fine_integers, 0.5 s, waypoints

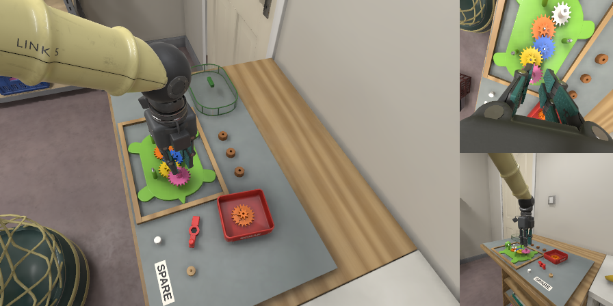R 753 -228 105, 1 1 -100, 100 2 1, 23. Camera 667 -560 594, 32 49 -81, 88 -48 6
75267,-22834,10497,21988,22359,219,2319

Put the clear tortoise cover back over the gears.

87191,-8101,11176,22842,21519,130,2620
